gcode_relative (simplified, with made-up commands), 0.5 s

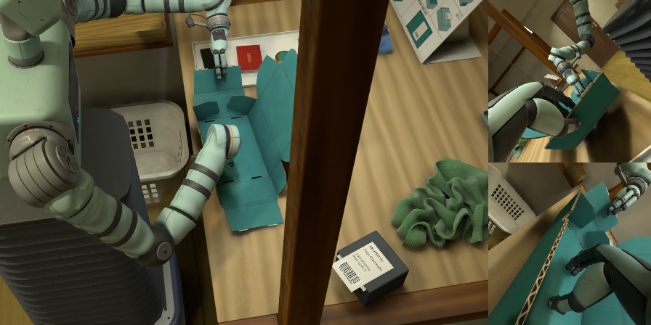R 426 37 826, 16 0 -99, 14 99 2, 48, tips 13 9 105, 18 70 105, 3 70 105. L 433 267 901, 0 -43 -90, 0 90 -43, 8, tips 14 -35 103, 19 -65 108, 4 -46 105. Base. Camera 309 -953 2082, 9 60 -79, 99 -17 -1

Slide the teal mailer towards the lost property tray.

T1 G91 G1 X0.9 Y-1.3 Z-0.3 A0.0 B0.0 C0.0 S48.1
T2 G91 G1 X-1.1 Y3.2 Z1.0 A0.0 B0.0 C0.0 S0.0
